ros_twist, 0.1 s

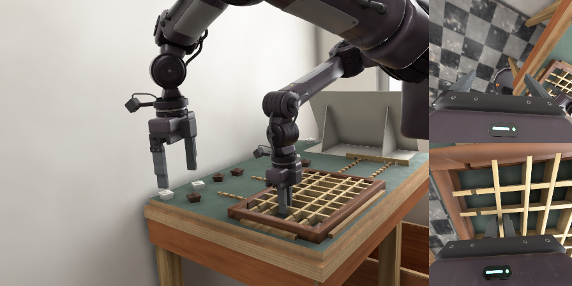R 436 38 48, 0 0 -100, 0 -100 0, 14. L 476 374 236, 0 0 -100, 31 -95 0, 110. Base. Camera -97 867 462, 67 -71 -22, -74 -67 -8

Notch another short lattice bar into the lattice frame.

right_twist: {linear: {x: 0.004, y: 0.002, z: -0.002}, angular: {x: 0.00, y: 0.00, z: 0.00}}
right_gripper: {position: 0.022}
left_twist: {linear: {x: 0.000, y: 0.000, z: 0.000}, angular: {x: 0.00, y: 0.00, z: 0.00}}
left_gripper: {position: 0.110}
cmd_vel: {linear: {x: 0.000, y: 0.000}, angular: {z: 0.00}}
